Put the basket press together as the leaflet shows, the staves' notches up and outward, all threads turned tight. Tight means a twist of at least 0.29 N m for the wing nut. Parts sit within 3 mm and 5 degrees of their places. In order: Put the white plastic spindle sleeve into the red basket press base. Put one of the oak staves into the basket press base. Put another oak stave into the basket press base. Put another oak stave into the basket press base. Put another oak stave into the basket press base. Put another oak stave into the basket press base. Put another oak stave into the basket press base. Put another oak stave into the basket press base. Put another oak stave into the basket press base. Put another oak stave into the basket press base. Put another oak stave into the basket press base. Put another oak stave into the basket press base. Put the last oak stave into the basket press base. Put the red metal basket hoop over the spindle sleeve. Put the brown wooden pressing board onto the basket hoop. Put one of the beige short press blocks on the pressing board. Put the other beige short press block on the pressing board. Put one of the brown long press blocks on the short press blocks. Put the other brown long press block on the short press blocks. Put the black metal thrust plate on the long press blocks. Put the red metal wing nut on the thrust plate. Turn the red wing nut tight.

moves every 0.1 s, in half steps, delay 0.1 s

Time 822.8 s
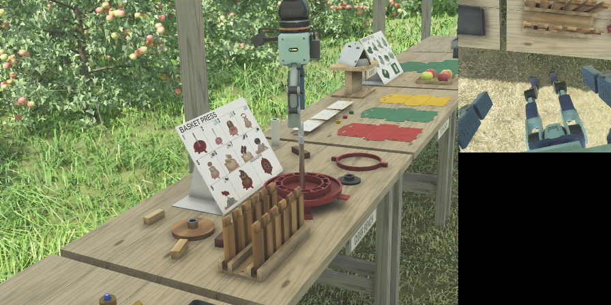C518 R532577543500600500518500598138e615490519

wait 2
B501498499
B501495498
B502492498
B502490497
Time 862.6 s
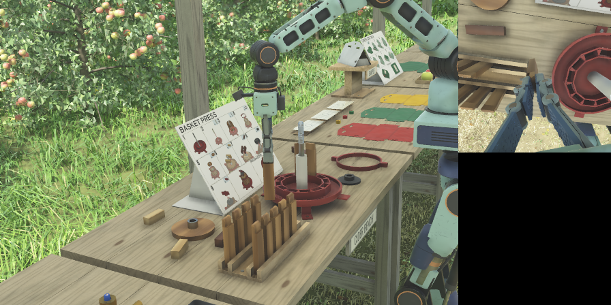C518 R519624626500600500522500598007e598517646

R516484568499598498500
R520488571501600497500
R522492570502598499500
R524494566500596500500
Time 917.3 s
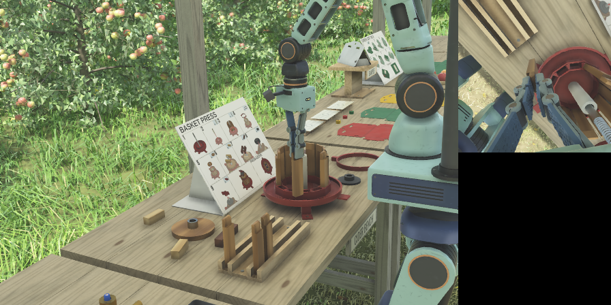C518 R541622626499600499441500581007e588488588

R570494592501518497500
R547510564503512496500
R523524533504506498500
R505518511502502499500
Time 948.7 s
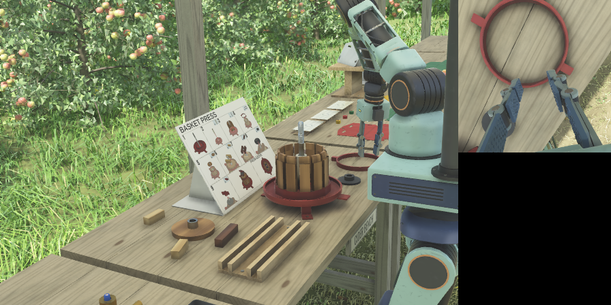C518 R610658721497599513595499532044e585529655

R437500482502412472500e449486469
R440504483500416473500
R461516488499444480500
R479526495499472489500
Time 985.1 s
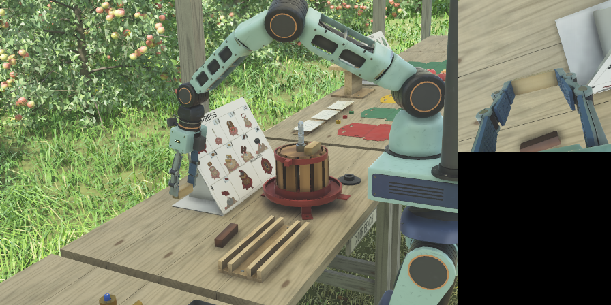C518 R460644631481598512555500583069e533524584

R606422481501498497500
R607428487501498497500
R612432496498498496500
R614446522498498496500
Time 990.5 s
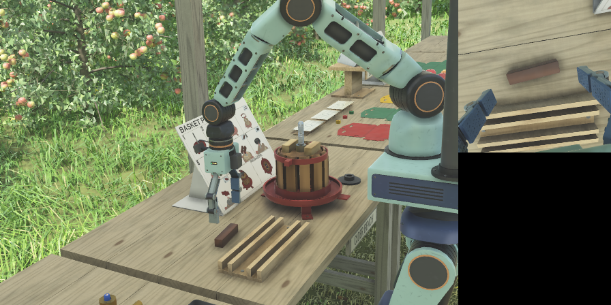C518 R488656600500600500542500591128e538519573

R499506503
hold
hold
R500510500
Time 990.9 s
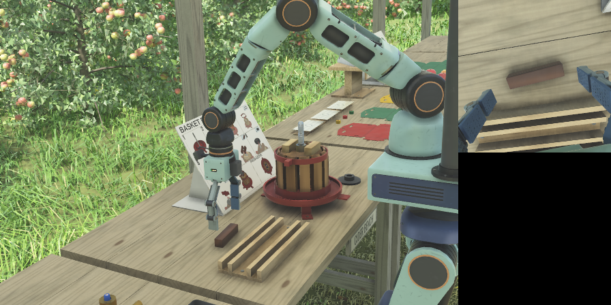C518 R487659600500600500542500591128e536521573

R500524500
R501538502
R501546502
R502542499
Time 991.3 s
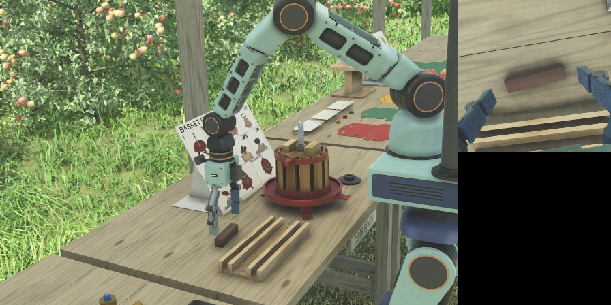C518 R487664600500600500542500591128e534524574

R500528500500500500500
R500512500
R500504500
hold
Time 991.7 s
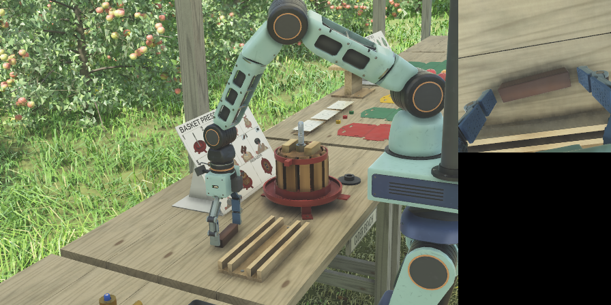C518 R488671600500600500542500591128e531528576

R500500500500500500460
R500500500500500500460
R500500500500500500460
R500500500500500500460
R500500500500500500460
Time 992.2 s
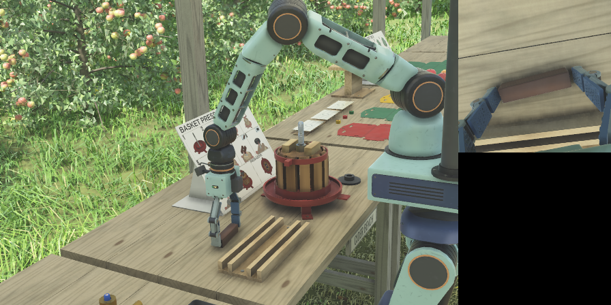C518 R488671600500600500542500591110e531528576

R500500500500500500490
R500500500500500500490
R500500500500500500490
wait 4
R500482500
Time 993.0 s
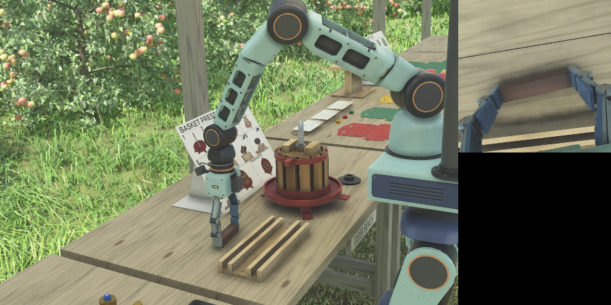C518 R488671600500600500542500591103e531528576

R501460502
R506428508500504500500e530456485
R510402520502510499500
R518392536499516498500
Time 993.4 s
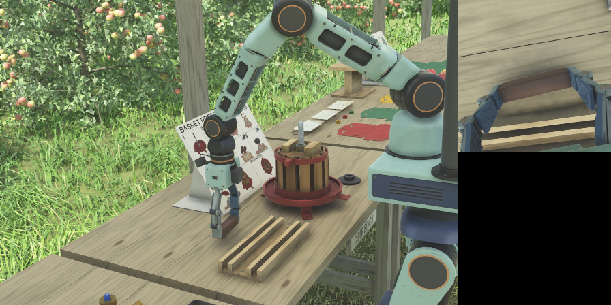C518 R488662601499600500543500590103e535522574

R529396555499524498500
R537408571499532498500
R542418580501538497500
R545428591501542497500
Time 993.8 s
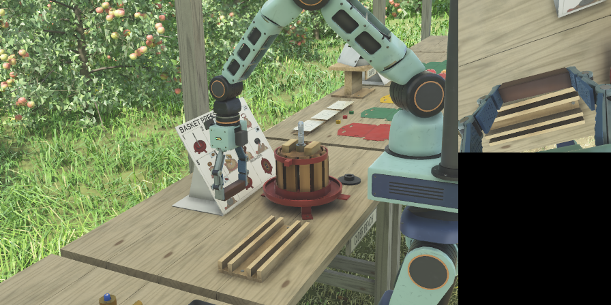C518 R494640612499600500558501582103e547509576

R550440596499544498500
R553446601500548500500e521484525
R553450601502548499500
R552450599502546499500
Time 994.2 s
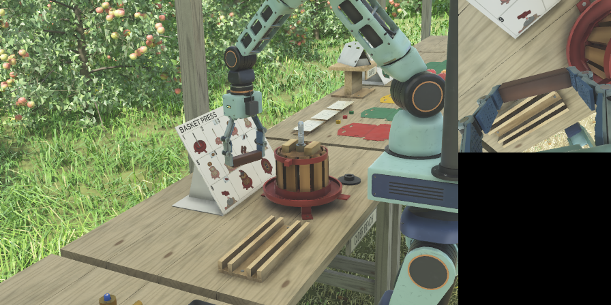C518 R505625633500600499582501557103e554503582

R553450603501546497500
R553452603499548498500
R553452601500548500500
R553452599502548499500e496508533
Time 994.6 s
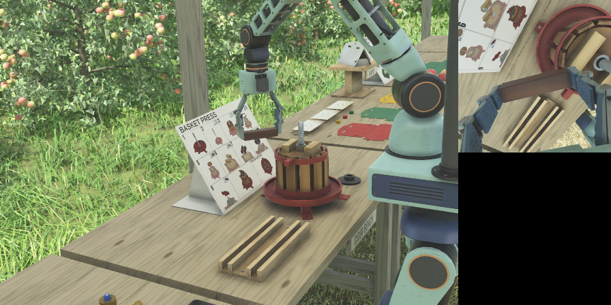C518 R517614656500600499597500524103e556502589

R560450593502550499500e495510534
R569458566500552500500
R578468531502552499500
R583492483502548499500
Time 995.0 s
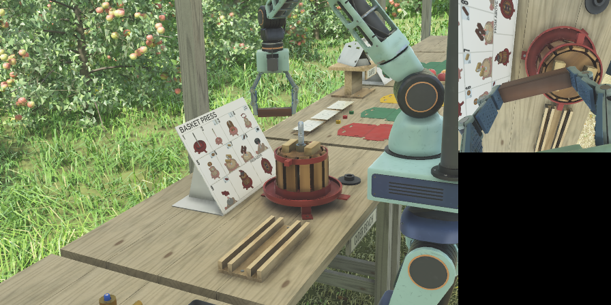C518 R530604674500600499599500485103e557503597

R582520448500544500500
R564556448499532498500
R542580463499520498500e486506494
R519572484499510498500
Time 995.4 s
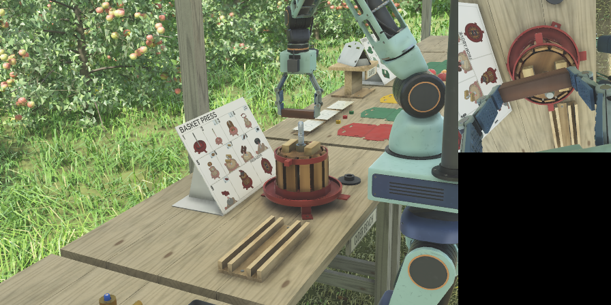C518 R547608667499600500589501454103e564497591

R505550493
R501524497
R500506500
hold
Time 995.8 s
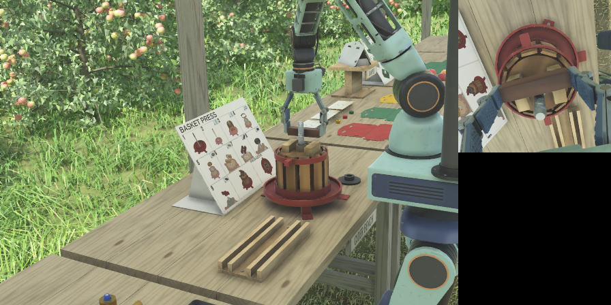C518 R550620665500600499587500450103e559500593

hold
hold
R498508496
R496516493
R497516495502500499500
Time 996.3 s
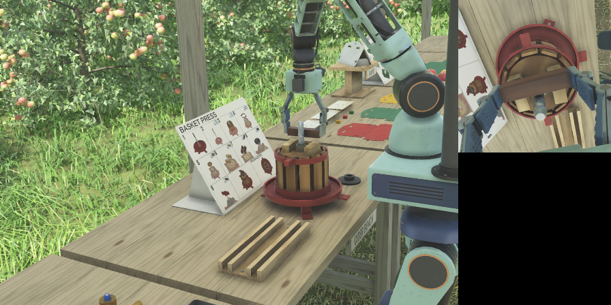C518 R549620664500600499587500450103e559500593

R499512498
R500510500
hold
R500502500
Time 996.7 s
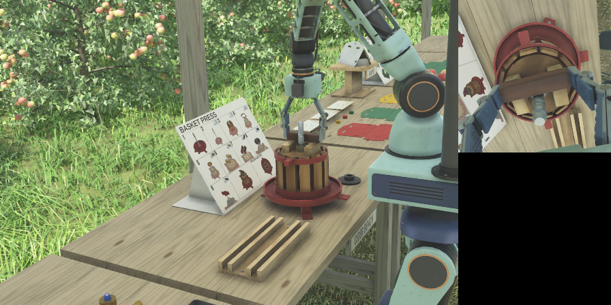C518 R549623664500600500587500450103e558501593

hold
hold
R500500500500500500517
hold
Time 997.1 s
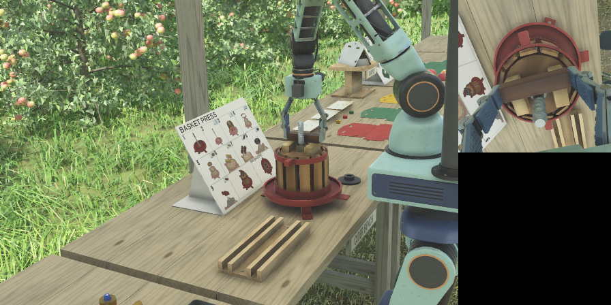C518 R549623664500600500587500450103e558501593

hold
hold
hold
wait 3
R500482500
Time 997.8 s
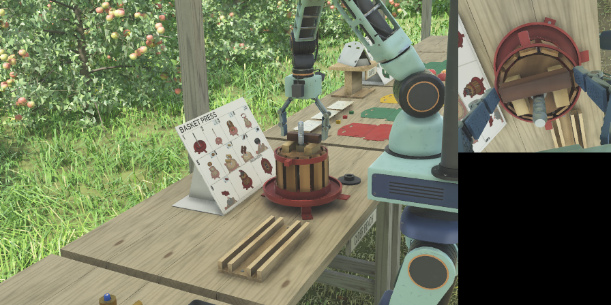C518 R549623664500600500587500450120e558501593

R500466504500500500496
R504468525500494500500
R506484553503486501489
R510508587505478502500
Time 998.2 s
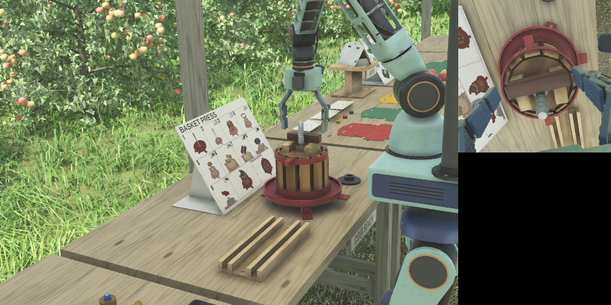C518 R550618668500600501588500453115e560500593

R513528612505470502486
R515540624507468501500
R516540626510468502486e486554594
R516538626510466502500
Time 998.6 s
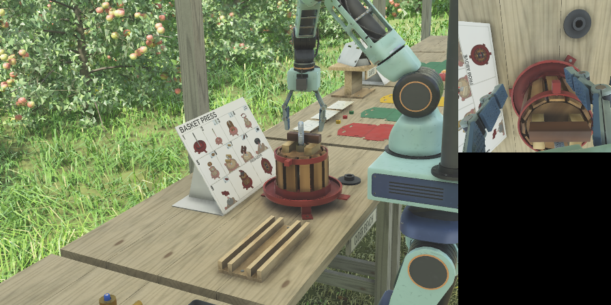C518 R552624692499600504596502474095e556507611

R514540627510466502486
R514540627512466501500
R514540627512466501486
R514538627512466501500
